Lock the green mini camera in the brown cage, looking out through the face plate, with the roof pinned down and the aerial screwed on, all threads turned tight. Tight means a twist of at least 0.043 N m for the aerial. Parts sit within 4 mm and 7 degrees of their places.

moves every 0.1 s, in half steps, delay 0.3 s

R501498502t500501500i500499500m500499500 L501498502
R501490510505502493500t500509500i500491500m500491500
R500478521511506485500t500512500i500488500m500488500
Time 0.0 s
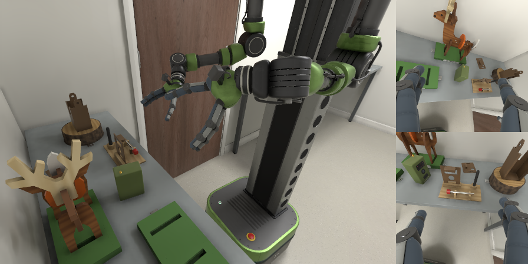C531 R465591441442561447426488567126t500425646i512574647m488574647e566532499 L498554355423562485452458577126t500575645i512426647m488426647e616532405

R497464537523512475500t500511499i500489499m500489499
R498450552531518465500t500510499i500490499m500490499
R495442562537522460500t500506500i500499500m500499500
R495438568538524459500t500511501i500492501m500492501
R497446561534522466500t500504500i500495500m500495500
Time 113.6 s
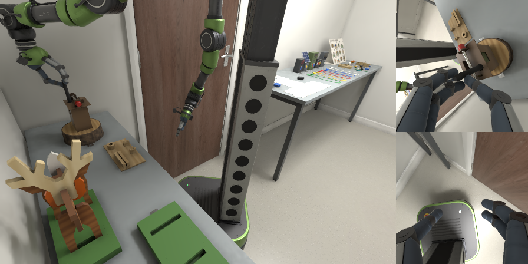C531 R482665523468595498516507598069t500456645i512543646m488543646e524532520 L375568445564577500423564500003t500512645i512485647m488499644e436495429

L503498495500478500500t500501500i500499500
L502498493500454500500t500502500i500498500m500498500
L501498489500420500500t500504500i500497500m500496500
L503498485500394500500t500505500i500496500m500495500
L506498482500378500500t500506500i500495499m500488501
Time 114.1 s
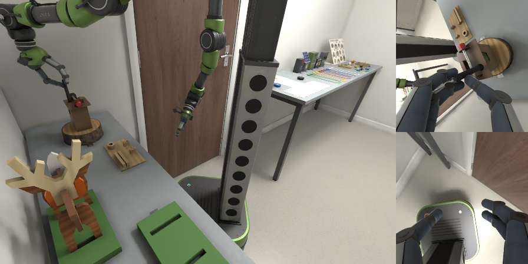C531 R482665523468595498516507598069t500456645i512543646m488543646e524532520 L375568445564577508424564491005t500513645i512484648m488498645e437496427

L507498483500374500500t500503500i500498499m500488501
L510500487500372500500i500501499m500490501
L511500488500372500500m500495501
L513498491502372499500i500502500
L513498494502372499500m500499501
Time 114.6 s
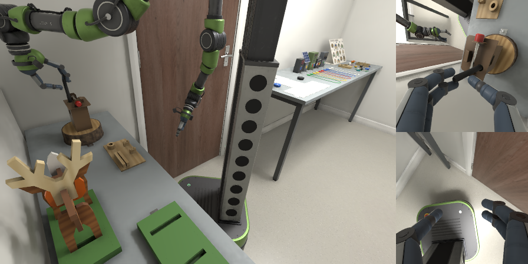C531 R482665522468595498516507598069t500456645i512543646m488543646e524532520 L375568443533577554460564434020t500519645i512480647m488485646e450511418

L515498495500372500500
L514500498500372500500m500499500
L517500501500372500500
L517498504500372500500
L515498505500372500500
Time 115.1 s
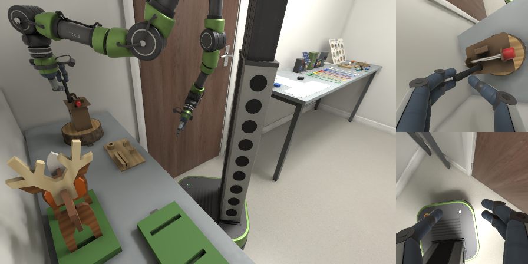C531 R482665523468595498516507598069t500456645i512543646m488543646e524532520 L377568441472577558533564430020t500519645i512481647m488482647e472524416

L512500508501372502500
L511500509501372502500
L509500511501372502500
L508498512500372500500
L505498512500370500500
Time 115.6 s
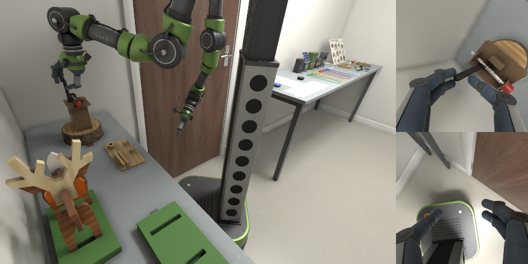C531 R482665523468595498516507598069t500456645i512543646m488543646e524532520 L378568442437577514574564482021t500519645i512481647m488482646e483528419

L500498513500370500500
L498498513501370502500
L496498511501372502500
L496498511501376502500
L497498508500394500500
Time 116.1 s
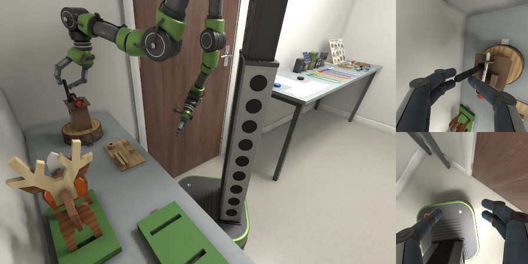C531 R482665523468595498516507598069t500456645i512543646m488543646e524532520 L379568443454576455556565552021t500519645i512481647m488482646e477525427

L497498505500418500500
L498498501501452502500
L502498499501478502500
hold
hold
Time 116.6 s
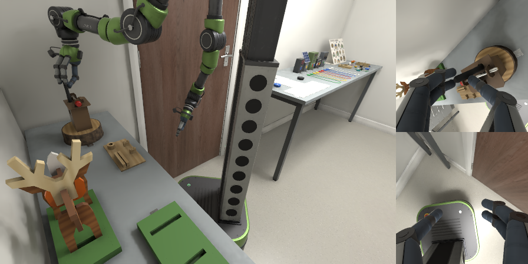C531 R482665523468595498516507598069t500456645i512543646m488543646e524532520 L379568445501576435500565576021t500519645i512481647m488482646e459515435

hold
Lt500497500i500505500m500504500
Lt500496500
L502498499500502500500t500496500i500506500m500505500
Lt500498500i500506499m500505500
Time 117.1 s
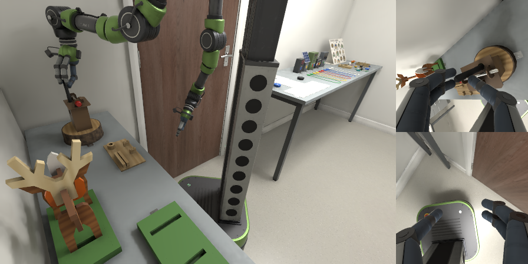C531 R482665523468595498516507598069t500456645i512543646m488543646e524532520 L379568445504576435495565576019t500519645i512482647m488482646e458514435

L504498499500502500500t500501500i500501499m500505500
L504498499500502500500m500505500
Lm500505500
L502500499500506500500m500505500
L504500499500524500500m500505500
